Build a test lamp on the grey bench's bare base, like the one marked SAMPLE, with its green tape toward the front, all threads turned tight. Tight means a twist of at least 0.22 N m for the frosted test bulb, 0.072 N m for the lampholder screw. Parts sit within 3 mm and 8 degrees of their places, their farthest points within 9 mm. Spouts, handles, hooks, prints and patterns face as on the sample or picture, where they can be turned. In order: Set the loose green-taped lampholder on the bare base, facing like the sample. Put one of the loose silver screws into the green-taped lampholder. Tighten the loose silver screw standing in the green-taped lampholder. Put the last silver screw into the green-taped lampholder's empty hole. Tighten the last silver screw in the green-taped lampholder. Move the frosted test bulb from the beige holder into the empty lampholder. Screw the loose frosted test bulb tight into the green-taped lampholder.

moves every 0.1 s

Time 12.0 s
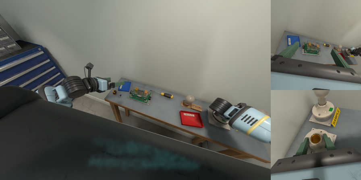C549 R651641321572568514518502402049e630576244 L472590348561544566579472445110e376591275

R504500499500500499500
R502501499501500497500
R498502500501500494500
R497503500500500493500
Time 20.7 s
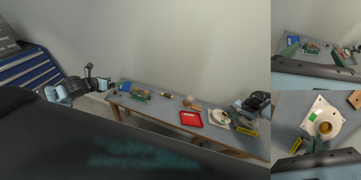C549 R661646318500600500457500590008e630567252 L472590349561544566579472445110e376591276

R499500499500544499500
R499500498499555500500
R498500498499557500500
R498501499500557500500
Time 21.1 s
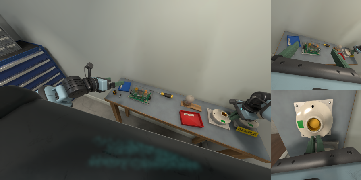C549 R661646316500600500534500594008e631567250 L472590349561544566579472445110e376591276

R497501499500557500500
R497501500500557499500
R497501500500557499500e502497499
R496501501500557500500
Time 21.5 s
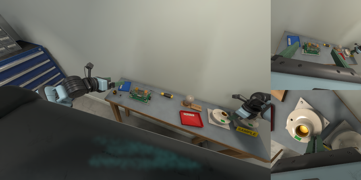C549 R660646316500600500593500538008e632566249 L472590349561544566579472445110e376591276

R496501502500557500500
R496501503500557499500
R497501503500557499500
R498501503501546499500
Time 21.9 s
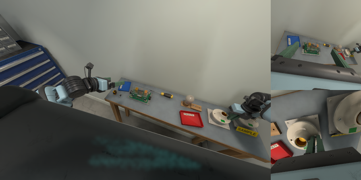C549 R659646316500600499591500458008e632566248 L472590349561544566579472445110e376591276

R499501503501524500500
hold
hold
R502499502500477500510
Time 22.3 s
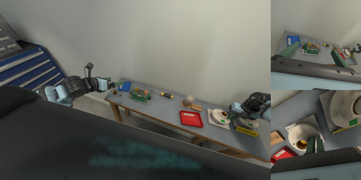C549 R659646316500600500587500450008e632566248 L472590349561544566579472445110e376591276

R505498501501454500505
R504498501501444501500
R503499500500442500500
R503499500500443500500
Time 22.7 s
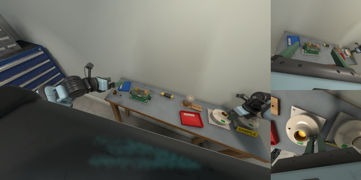C549 R660646316500600500596500529013e632566248 L472590349561544566579472445110e376591275

R502501501500443500500
R501502502500443501500
R501503502500443501500
R500503503501444500500
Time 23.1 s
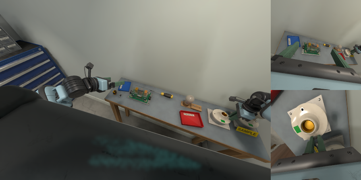C549 R661646317500600500543500590013e631567250 L472590349561544566579472445110e376591276

R499504503501444500500
R499504503500442501500
R498504503499441501500
R498504503499454500500
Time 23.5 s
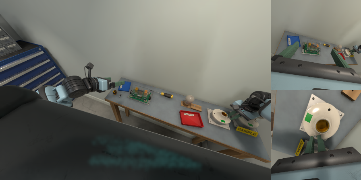C549 R661646318501600500463500593013e630567251 L472590349561544566579472445110e376591276

R498504502500476501500
hold
hold
R498504499499500500500
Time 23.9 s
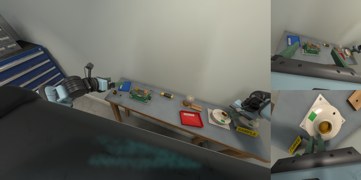C549 R661646318500600501452499588013e630567252 L472590349561544566579472445110e376591276

hold
hold
R498502499499505501488
R498500499499512500500
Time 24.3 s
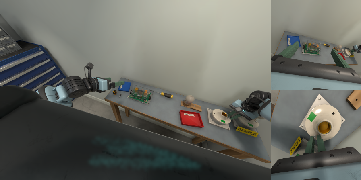C549 R661646318500600500456500590008e630567252 L472590349561544566579472445110e376591276

R499500498499530500500
R498500498500548500500
R497500498500557500500
R496500499500559500500e502496498
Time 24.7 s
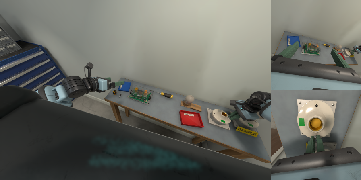C549 R661646317500600500522500598008e631567250 L472590349561544566579472445110e376591276

R496500500500559500500
R495500501500558500500
R495500502501559500500
R495500502501559500500
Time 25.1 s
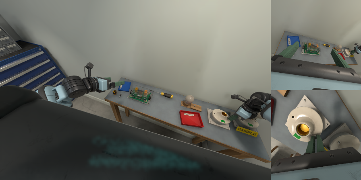C549 R660646316500600499588500548008e632566249 L472590349561544566579472445110e376591276

R496500504501559500500
R496500505501559499500
R497500506501559499500
R498500506501555499500
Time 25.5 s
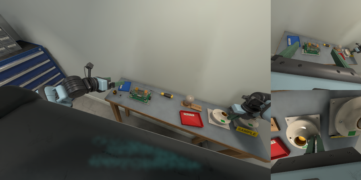C549 R659646316500600499594500466008e632566249 L472590349561544566579472445110e376591276

R500500506501535499500
R501500506501514499500
hold
hold
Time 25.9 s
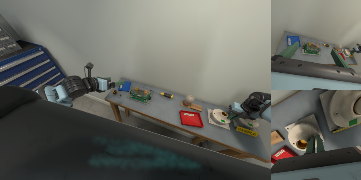C549 R658646316499600498585500447008e632566249 L472590349561544566579472445110e376591276

hold
R504496503502476500510
R506494501502452500505
R505494501502443500500
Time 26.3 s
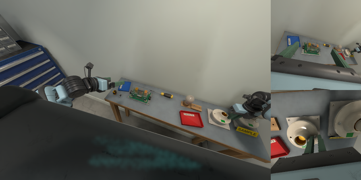C549 R659645316500600500599500489013e632566248 L472590349561544566579472445110e376591275

R502498500501443500500
R502499500500444500500
R502501502500444500500
R501503503500443501500
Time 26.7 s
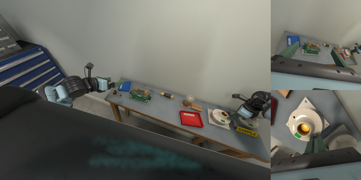C549 R661644316500600500575500566013e632566248 L472590349561544566579472445110e376591276

R500503503500443501500
R500504502500443500500
R501505502500443500500
R501505502500443500500
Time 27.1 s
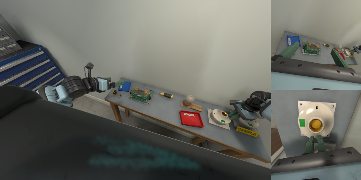C549 R661646317500600500500500600013e631566250 L472590349561544566579472445110e376591276

R500503503500442501500
R500500502500456501500
R499500501500479500500
hold
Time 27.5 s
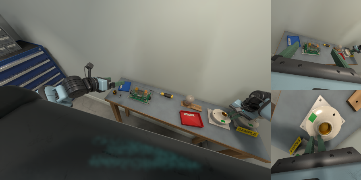C549 R660646318500600500451500587013e630567252 L472590349561544566579472445110e376591276

hold
R501500500500501500487
R501500500500505500500
R500500501500512500500
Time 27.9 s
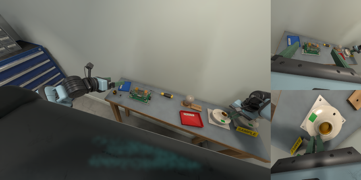C549 R661646318500600499456501590008e630567252 L472590349561544566579472445110e376591276

R500500500500530500500
R500500499501548500500
R499500499500557499500e503496497
R498500499500558499500
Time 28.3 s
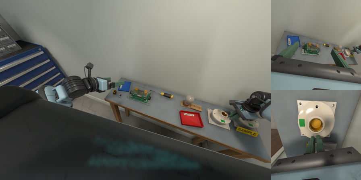C549 R661646317500600499523501597008e631566250 L472590348561544566579472445110e376591275

R497500499500558499500
R497500500501558500500
R497500500501558500500
R497500501501558500500
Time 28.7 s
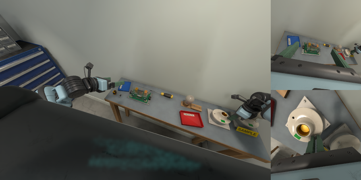C549 R660646316500600500588500547008e632566249 L472590348561544566579472445110e376591276

R497500501500558499500
R497500502500558499500
R497500503500558499500
R498500503501554499500
